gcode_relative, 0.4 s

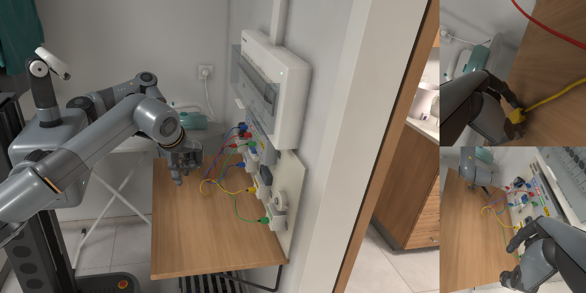R 451 -300 334, 3 -8 -100, 59 81 -5, 18, tips 17 23 123, 26 70 125, 6 44 74, -13 40 66. L 473 222 18, -29 24 -93, -46 -88 -8, 13, tips 16 -25 123, 25 -66 124, 6 -44 74, -13 -41 66. Base. Camera 420 -981 815, 15 85 -50, 99 -16 3

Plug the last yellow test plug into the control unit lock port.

T2 G91 G1 X-0.3 Y0.4 Z1.0 A0.0 B0.0 C0.0 S9.4
T2 M100 (thumb) -0.1 2.8 1.0
T2 M100 (index) 0.4 -2.6 2.3
T2 M100 (middle) 0.0 0.0 1.8
T2 M100 (ring) 0.0 1.0 3.5
